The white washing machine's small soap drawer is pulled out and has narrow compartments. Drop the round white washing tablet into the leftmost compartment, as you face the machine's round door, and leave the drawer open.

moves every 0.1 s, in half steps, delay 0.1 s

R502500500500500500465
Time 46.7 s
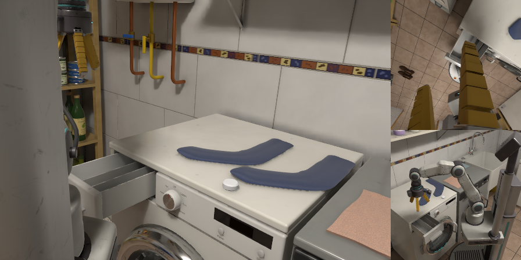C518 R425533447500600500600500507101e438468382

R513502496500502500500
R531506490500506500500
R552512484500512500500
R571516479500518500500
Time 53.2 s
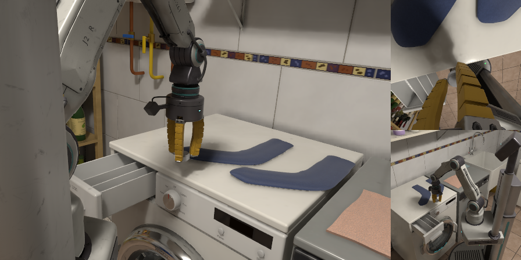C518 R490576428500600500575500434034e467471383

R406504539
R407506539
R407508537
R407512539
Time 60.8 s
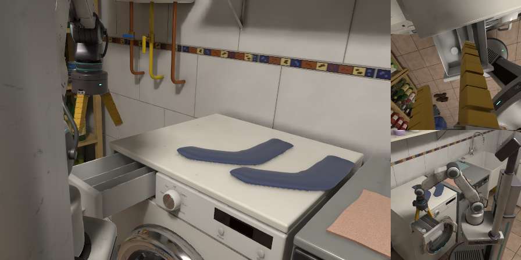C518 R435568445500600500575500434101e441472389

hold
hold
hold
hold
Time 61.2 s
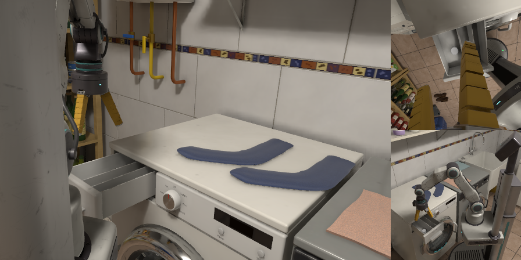C518 R435568445500600500575500434101e441472389

done
